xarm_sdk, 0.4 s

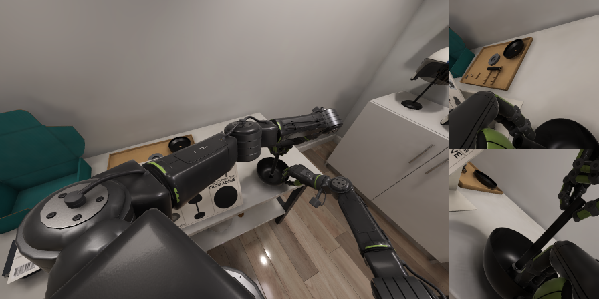R 571 68 51, 10 35 -93, 25 90 37, 0, tips 14 38 124, 24 50 125, 6 52 126, -10 43 56, -22 41 51. L 590 141 176, 1 0 -100, 29 -96 0, 9, tips 15 -34 124, 23 -57 124, 6 -59 125, -10 -41 57, -22 -41 51. Base. Head 37 46. Camera 89 48 675, 55 41 -73, 60 -80 0
right.set_servo_cartesian([571.3, 68.0, 50.7, 158.6, -0.2, 164.4])
right.set_gripper_position(0)
right.move_thumb(14.3, 38.0, 124.3)
right.move_index(23.6, 50.4, 124.9)
right.move_middle(5.5, 52.3, 125.9)
right.move_ring(-10.3, 42.8, 56.2)
right.move_little(-21.9, 41.4, 51.1)
left.set_servo_cartesian([589.9, 141.3, 176.3, 179.7, -0.5, 16.6])
left.set_gripper_position(79)
left.move_thumb(14.6, -33.7, 124.0)
left.move_index(23.2, -56.7, 124.3)
left.move_middle(6.0, -58.6, 125.1)
left.move_ring(-10.1, -40.7, 57.2)
left.move_little(-21.6, -40.8, 51.2)
base.move(0.0, 0.0, 0.0)
head.move(36.9, 46.4)

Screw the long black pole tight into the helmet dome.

right.set_servo_cartesian([571.3, 67.8, 50.0, 158.7, -0.2, 164.4])
right.set_gripper_position(4)
right.move_thumb(14.8, 48.8, 120.9)
right.move_index(21.7, 43.6, 122.1)
right.move_middle(6.0, 46.5, 122.7)
right.move_ring(-10.6, 42.3, 55.7)
right.move_little(-21.5, 41.3, 51.0)
left.set_servo_cartesian([588.8, 140.2, 176.1, 179.8, -0.6, -14.8])
left.set_gripper_position(0)
left.move_thumb(15.1, -44.8, 121.1)
left.move_index(22.7, -53.9, 123.2)
left.move_middle(5.5, -53.0, 122.5)
left.move_ring(-10.0, -43.3, 55.5)
left.move_little(-21.2, -40.8, 50.9)
